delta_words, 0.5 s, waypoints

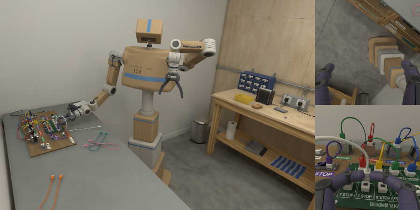R -714 755 1357, -76 26 -60, -63 -3 78, 6, tips 0 -13 130, 0 10 131. L 115 435 1249, 0 100 0, -96 0 29, 126, tips 0 75 146, 0 -74 147. Base. Camera 814, 2 38 92, 100 -6 0

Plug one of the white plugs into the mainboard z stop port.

R down 11 near 1 cw 1 tipright 1 close 6t500517489i500475481 L right 0 tipaway 0 B500500500
